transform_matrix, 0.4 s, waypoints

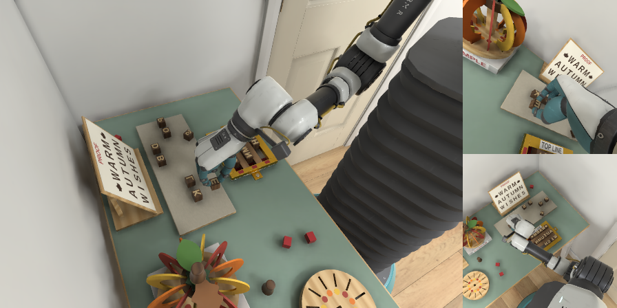R 449 -327 66, 0 0 -100, 91 -40 0, 6, tips 15 32 124, 15 62 126, 7 44 68, -10 40 60, -21 40 54. Base. Camera 707 -90 597, -50 -38 -78, -68 73 8
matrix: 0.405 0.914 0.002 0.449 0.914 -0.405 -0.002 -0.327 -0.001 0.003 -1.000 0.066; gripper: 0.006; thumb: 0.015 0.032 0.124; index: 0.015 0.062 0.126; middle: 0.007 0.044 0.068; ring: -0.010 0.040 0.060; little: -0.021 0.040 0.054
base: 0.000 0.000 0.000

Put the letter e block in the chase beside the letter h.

matrix: 0.376 0.927 0.002 0.370 0.927 -0.376 -0.003 -0.331 -0.002 0.003 -1.000 0.074; gripper: 0.000; thumb: 0.016 0.045 0.120; index: 0.017 0.049 0.122; middle: 0.007 0.044 0.064; ring: -0.010 0.041 0.058; little: -0.021 0.041 0.052
